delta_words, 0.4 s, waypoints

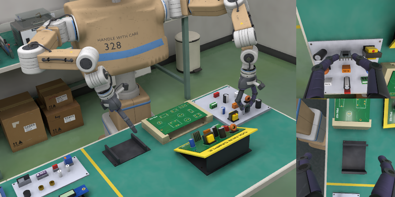R -163 786 1171, 27 94 19, 54 2 -84, 126, tips 0 -91 135, 0 90 136. L 346 846 1312, 0 100 0, -84 0 -54, 31, tips 0 24 146, 0 -23 147. Base. Camera 898, -4 51 86, 100 8 0

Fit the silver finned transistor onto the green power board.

R right 0t500500499i500501500 L left 14 up 41 near 1 ccw 7 close 17t500483494i500525491 B500500500
